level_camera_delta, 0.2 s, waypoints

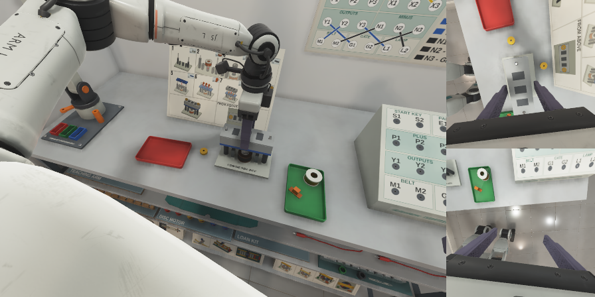R 370 278 35, 0 100 0, 87 0 -49, 128. L 73 413 408, 0 100 0, 28 0 96, 73. Base. Head 29 49. Camera 533, 0 76 65, 100 0 0

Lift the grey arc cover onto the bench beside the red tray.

R500500500 L500507500500500500500 B500500500 E500500
